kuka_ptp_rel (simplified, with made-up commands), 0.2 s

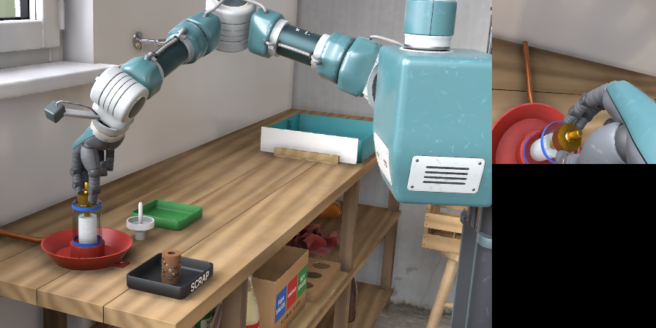R joints 108 25 -119 93 73 -88 125, 602 -122 123, 1 -1 -100, 54 -84 1, 31, tips 16 25 125, 24 69 126, 6 73 126, -10 40 66, -21 39 59. Torso joints 623. Base. Camera 305 1106 502, 1 -97 -25, -100 -2 4

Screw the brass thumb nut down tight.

PTP_REL {A1 0.48, A2 -0.72, A3 -0.87, A4 -0.57, A5 0.88, A6 0.08, A7 0.70}
GRIP(12.6)
SET_thumb({thumb_x 1.3, thumb_y 15.3, thumb_z -6.4})
SET_index({index_x -1.7, index_y -9.9, index_z -3.5})
SET_middle({middle_x -1.1, middle_y -16.1, middle_z -4.0})
SET_ring({ring_x 0.0, ring_y 1.0, ring_z -2.1})
